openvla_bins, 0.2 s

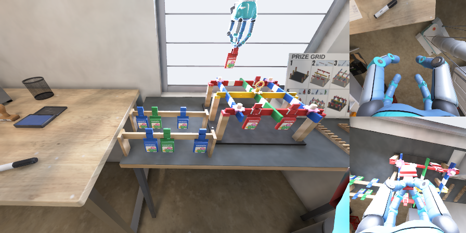R 251 -296 509, -1 78 62, 80 37 -46, 6, tips 0 -8 122, 9 0 122, 0 11 122, -11 0 123. L -393 39 44, 0 79 62, 82 -36 46, 48, tips 0 31 123, 31 0 123, 0 -31 123, -31 0 123. Base. Head -32 38. Camera 1140, 0 -79 -62

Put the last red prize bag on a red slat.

142 150 160 129 148 144 0 128 128 128 128 128 128 128 128 128 128 128 128 128 128 128 128 128 128 97 128 128 128 128 128 128 128 128 128 128 128 128 128 128 128 128 128
